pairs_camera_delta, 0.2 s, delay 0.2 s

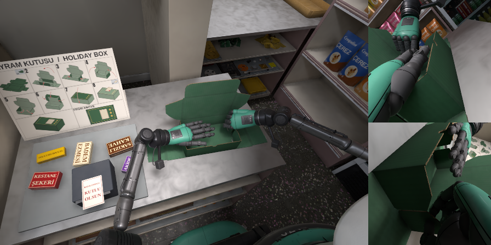R 196 1 814, -24 -3 97, -96 15 -23, 0, tips 18 37 106, 20 50 107, 6 45 63, -10 43 56, -22 42 51. L 34 89 777, 39 36 85, -87 46 21, 29, tips 55 -104 74, 27 -144 97, 4 -153 102, -18 -145 98, -40 -123 85. Base. Camera 696, 5 -58 -81

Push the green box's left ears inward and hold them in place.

R: position x=+0 y=+3 z=+4 rotation rx=-0.3 ry=+0.1 rz=-0.2 grip=+1 thumb thumb_x=+2 thumb_y=+11 thumb_z=-5 index index_x=+3 index_y=-13 index_z=-10 middle middle_x=+0 middle_y=+0 middle_z=+0 ring ring_x=+0 ring_y=-1 ring_z=+0 little little_x=+1 little_y=+0 little_z=+0 | L: position x=+1 y=+7 z=+0 rotation rx=-8.2 ry=+1.4 rz=-1.7 grip=-1 thumb thumb_x=-1 thumb_y=+0 thumb_z=+0 index index_x=+0 index_y=+0 index_z=+0 ring ring_x=+0 ring_y=+1 ring_z=+0 little little_x=+0 little_y=-1 little_z=-1 | base forward=+0 left=+0 turn_left=+0.0
